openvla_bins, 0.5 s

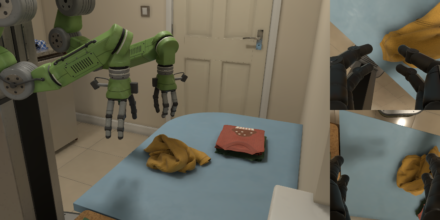R -132 43 925, 0 93 36, 18 -36 92, 126, tips 18 -74 147, 18 74 147, -18 74 147, -18 -74 147. L 0 4 1149, 0 93 36, 39 34 -86, 39, tips 18 28 147, 18 -28 146, -18 -28 146, -18 28 146. Base. Camera 574, 0 -93 -36

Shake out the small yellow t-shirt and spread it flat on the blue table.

128 128 128 128 128 128 255 128 128 128 128 128 128 128 128 128 128 128 128 138 144 129 128 190 152 80 128 128 128 128 128 128 128 128 128 128 128 128 128 128 128
